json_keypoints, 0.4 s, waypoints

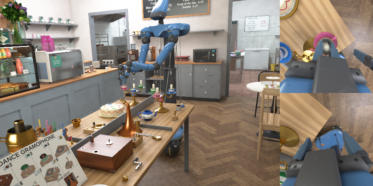R 525 -216 172, 0 0 -100, -38 -92 1, 94. L 627 -55 239, 30 -15 -94, -48 -88 -2, 22. Base. Camera 2258 1885 709, -68 -70 -23, -71 70 -5
{"right": {"points": [525.4, -215.0, 292.1, 546.6, -162.8, 171.7, 503.1, -268.2, 172.4]}, "left": {"points": [591.3, -37.8, 352.0, 617.3, -73.7, 238.5, 637.5, -36.7, 239.3]}, "base": [0.0, 0.0, 0.000]}

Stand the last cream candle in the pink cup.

{"right": {"points": [525.2, -214.9, 292.1, 546.4, -162.7, 171.8, 503.0, -268.0, 172.5]}, "left": {"points": [591.6, -37.4, 351.4, 613.9, -80.0, 237.7, 641.7, -29.0, 238.9]}, "base": [0.1, -0.1, 0.000]}
